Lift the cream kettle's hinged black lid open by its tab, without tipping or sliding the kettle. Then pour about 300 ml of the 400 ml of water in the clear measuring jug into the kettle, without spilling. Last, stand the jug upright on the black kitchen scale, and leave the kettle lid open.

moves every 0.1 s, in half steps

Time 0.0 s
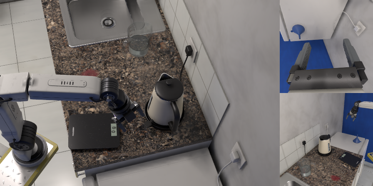C559 R511800405539592493575472560068

R500500500500500500478
R503502509
R507506524503502500500
R513514551506510500500
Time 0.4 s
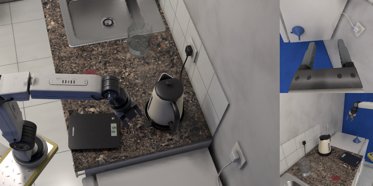C559 R512801408539592494576472558046

R521524580508518500500
R527530599511528500500
R531534607516538499500
R532532605520548495500
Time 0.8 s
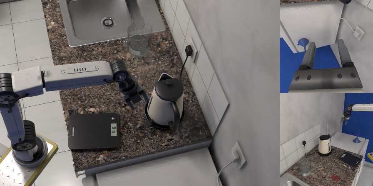C559 R518807429538592494587467537046

R531530595521556490500
R528528587520560489500
R527528577523562486500
R526526570524562485500
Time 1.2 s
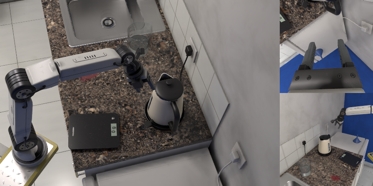C559 R524813447543590490590457491046

R524524563527564485500
R523522558529564484500
R522522554531564481500
R523522550533564479500
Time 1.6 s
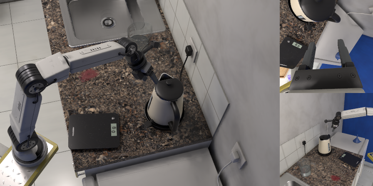C559 R529818459549586488568454443046

R523522547533564479500
R522522543536564479500
R522522540537564478500
R523522536540564478500
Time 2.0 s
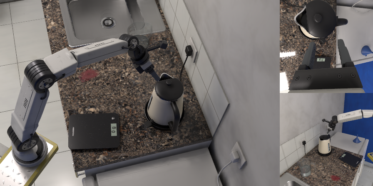C559 R534823468555582485526466410046

R523522533541564477500
R524524527541562477500
R524524522543560478500
R522526515534546484500
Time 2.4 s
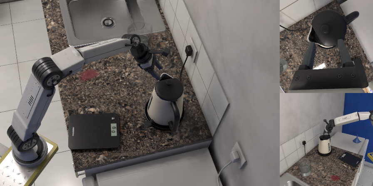C559 R539828474561577484480495402046

R520524506519526490500
R513516502506512497500
hold
hold
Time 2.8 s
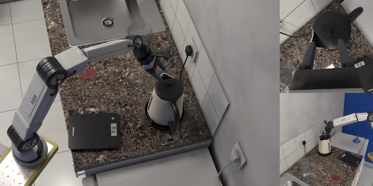C559 R541831474562577482472500404046

R506508497
R514518495
R521530490
R527536488
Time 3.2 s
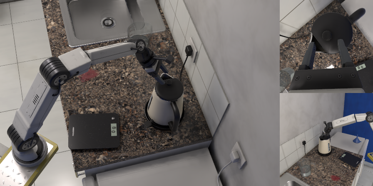C559 R544835473561577482472500404046

R528538489
R526532492
R517522495
R510512499
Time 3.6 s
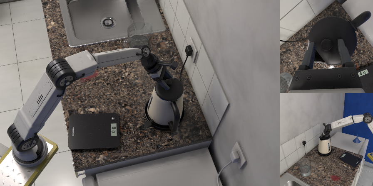C559 R549841471561577482472500404046

R504506499
hold
hold
hold
R500500500500500500475
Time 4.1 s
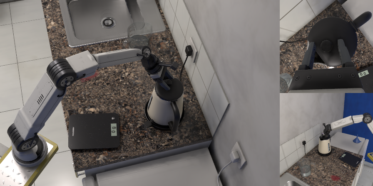C559 R549842471561577482472500404046

hold
hold
hold
R500498500503500500495
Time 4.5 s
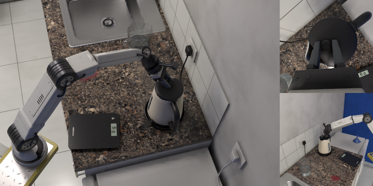C559 R549842471561577482472500404023

R500494500507500499500
R500488497517500497500
R503480494527502496500
R504476490535502496500
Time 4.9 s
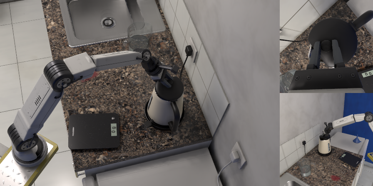C559 R550839470563578494472515405023

R504472487538504496500
R506472483541506496500
R506474480541506496500
R507476479541508496500
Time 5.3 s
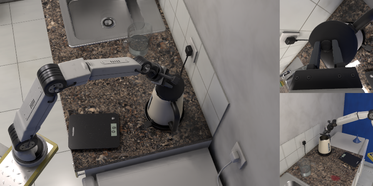C559 R551833467565575515469543415023

R507478476541510499500
R507482476538510499500
R507486476534510501500
R509488478531508501500
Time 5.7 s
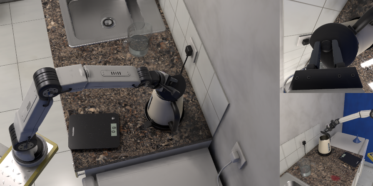C559 R552830462566568531464565433023

R507490476531510501500
R509492478530510502500
R509494478528510503500
R507496476530510505500
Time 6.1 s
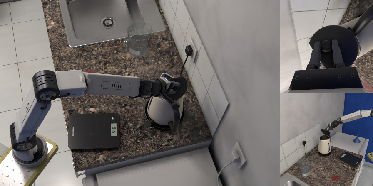C559 R554828457568561540459577452023

R507498476531512503500
R507500479528512503500
R507502482524510505500
R506502486518506505500
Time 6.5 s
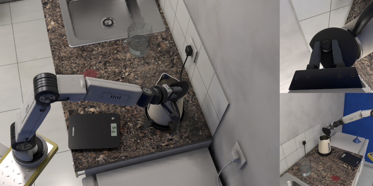C559 R555828452570555546454584471023

R503502492511504503500
hold
hold
R500502503500500500523
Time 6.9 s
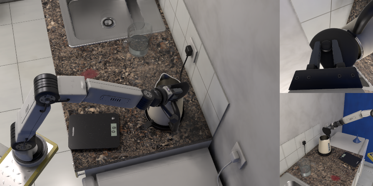C559 R555828451570554547453584474023

hold
R500502503
hold
hold
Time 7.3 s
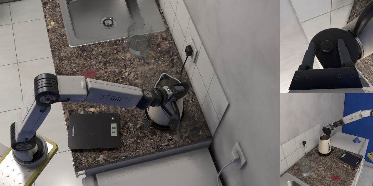C559 R555828452570553547453584474046

R493494496
R480484488499498499500
R462464487486482488500
R442446489469458474500
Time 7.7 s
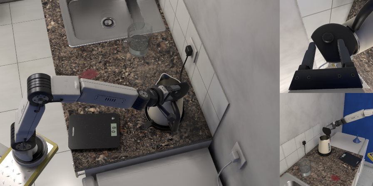C559 R550822450569553550461585464046

R432442504458438462500
R433452523454426461500
R441466543454422461500
R447478557458420460500
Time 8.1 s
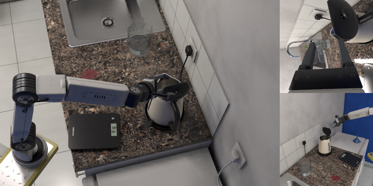C559 R536813456553554566514571431046

R452492571462418461500
R456504578467418465500
R460518586471418467500
R464526593475418468500
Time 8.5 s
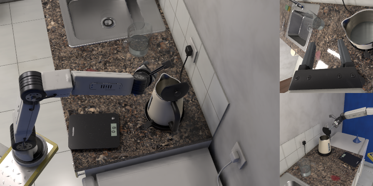C559 R527815473524561576570544443046

R466536600479416470500
R468544606484416471500
R471552608489416472500
R474560608493418473500
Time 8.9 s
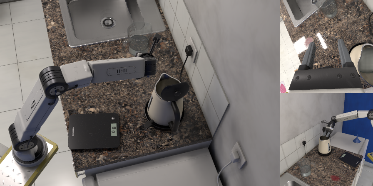C559 R520825495490568573597521493046

R476568607495422474500
R477572606498426477500
R478578601500432477500
R481584596502436479500
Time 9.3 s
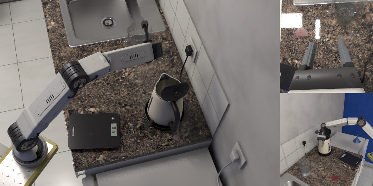C559 R515841517467573560589505544046

R482586587503448483500
R480588575503462492500
R483574555501476496500
R488554534500488500500
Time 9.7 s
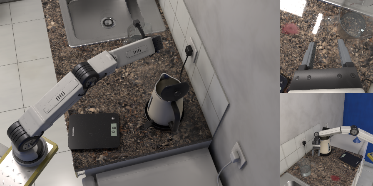C559 R512858531457575551575499566046

R493530515
hold
R500502500
hold
R500500500500500500486
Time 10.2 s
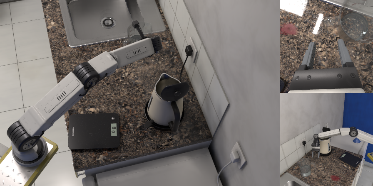C559 R511861533456574550575499566046

R497504503
R493512507
R487526515503500503500
R480540525504500504500
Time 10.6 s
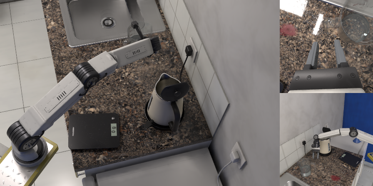C559 R510863534455574551575500567032

R475546529506500506500
R471546531506500506500
R474542528504502504500
R474540528
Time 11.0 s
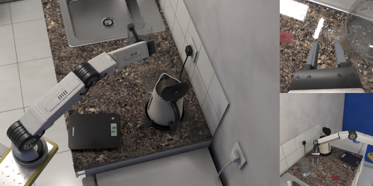C559 R504873540453570553575500566032

R478534524
R481528521
R487518515
R491514511
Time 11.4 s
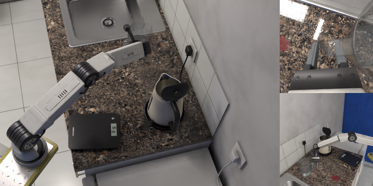C559 R500879545453570554575500566032

hold
R499502501
hold
hold
R500500500500500500468
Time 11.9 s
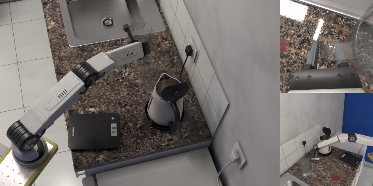C559 R499880546453570554575500566032

hold
hold
hold
R499500499
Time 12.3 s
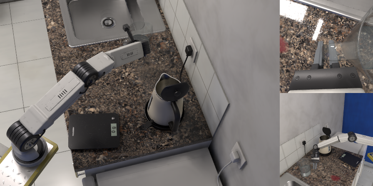C559 R500879546453570554575499566010

R500494497
R497484494
R496466490500504503500
R493450487500508500500
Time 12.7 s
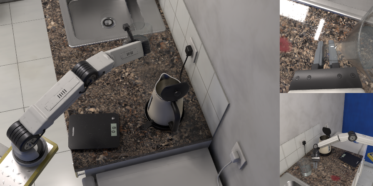C559 R499877544452570554576502565010

R490438484503518497500
R483438480503528497500
R479442478504534496500
R479448481503536497500
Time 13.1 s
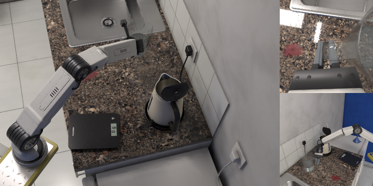C559 R495865540464570562587501550010

R482454484500536500500
R485456484500536503500
R487456487499536504500
R492456489500538506500
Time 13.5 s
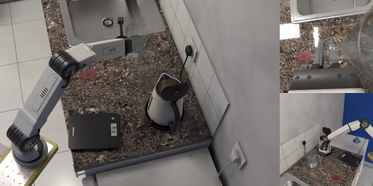C559 R492856537479570569597505524010

R497458489500538506500
R500460489500536506500
R503460489501536507500
R507460487501536507500
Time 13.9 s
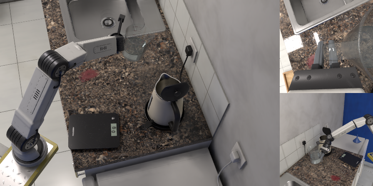C559 R492848535495569572599512496010

R513460485501536507500
R517460486503536509500
R522460482506536509500
R526460481506534509500
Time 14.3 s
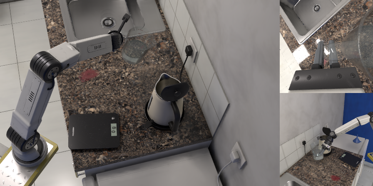C559 R495840531509568573593521469010

R532460475504534510500
R534458472505534511500
R537456467508534511500
R542456460510532513500
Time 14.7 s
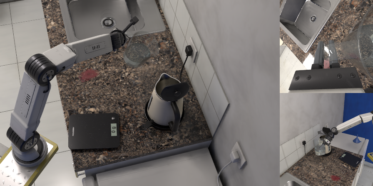C559 R502831526520566572580532448010

R548452451512530516500
R546450444517526517500
R539454440518516519500
R532460441517508517500
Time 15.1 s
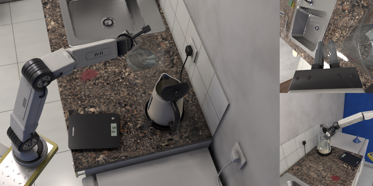C559 R511822514524560576563549440010

R526468452514504514500
R520476466513500510500
R516484479508500506500
R510490487504500504500
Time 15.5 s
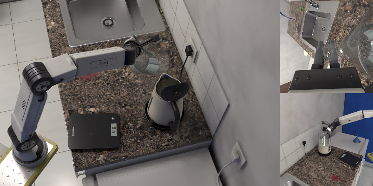C559 R516817506520555581557561445010

hold
hold
hold
hold
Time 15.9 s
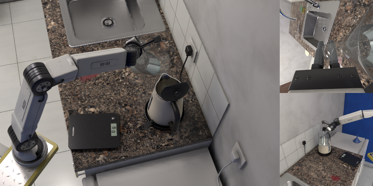C559 R516816506519555582556562445010

hold
hold
hold
hold
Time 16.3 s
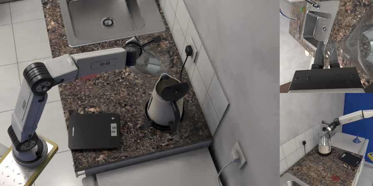C559 R516816506519555582556562445010

hold
hold
hold
hold
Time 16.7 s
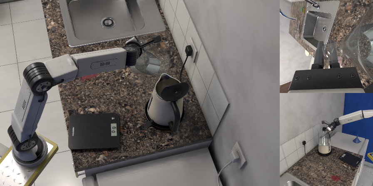C559 R516816506519555582556562445010

R503496497500500500500
R504494496503500503500
R506492492506500506500
R509490489508500509500
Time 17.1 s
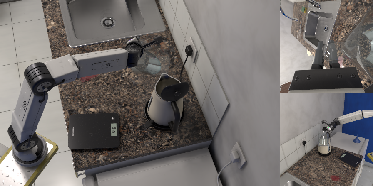C559 R517816505518553583555565447010

R513488487511500512500
R513488487511500512500
R512488486511500512500
R512486486513500510500
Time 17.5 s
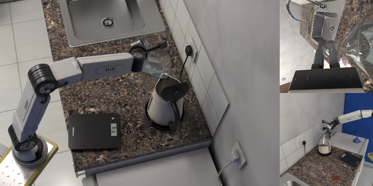C559 R520813503513547587548574453010

R512488489511500509500
R510488490508500509500
R509490492507500507500
R507492493506500506500
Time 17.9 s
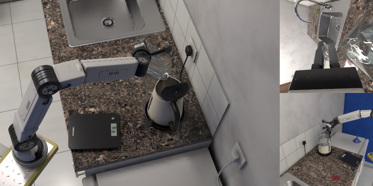C559 R522811501510541591543581459010

R506492494506502506500
R504490493507502507500
R506492492507500507500
R509494492506500506500
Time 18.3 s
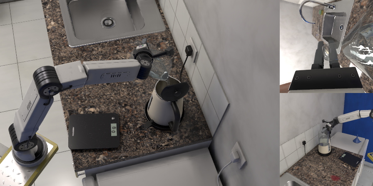C559 R523810499508537593538585463010

R507492493506500506500
R507492493506500506500
R507492493506500506500
R507490493508500506500
